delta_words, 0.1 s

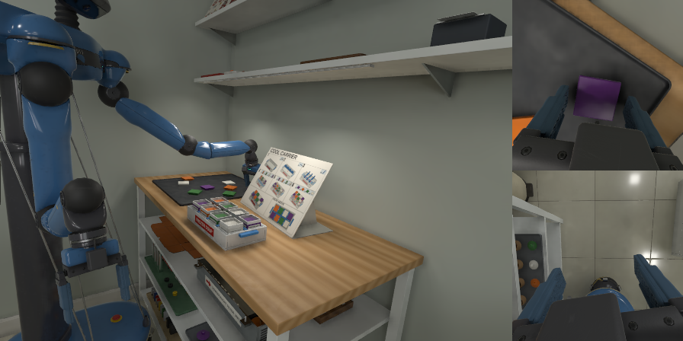R -296 406 516, 22 95 -22, -71 0 -70, 94. L 14 397 1504, 14 97 22, 83 0 -56, 75. Base. Camera 1232, 1 20 98, 100 -6 0

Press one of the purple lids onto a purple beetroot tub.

R right 0 L down 12 tipaway 0 open 3 B500500500
